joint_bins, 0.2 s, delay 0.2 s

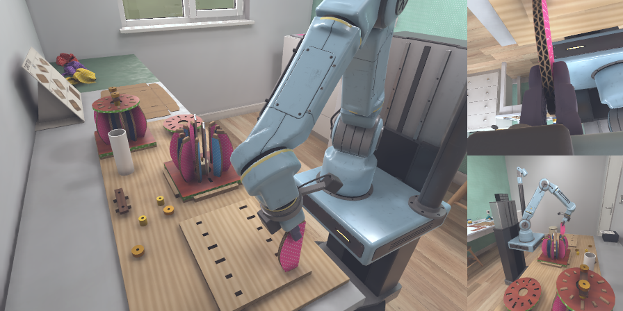R joints -32 27 -10 111 -8 77 -9, 408 189 138, -39 0 -92, 0 -100 0, 7. Torso joints 447. Base. Camera 677 475 540, -38 -76 -53, -89 45 0

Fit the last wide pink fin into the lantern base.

130 121 129 124 117 143 120 16 128 128 128 128
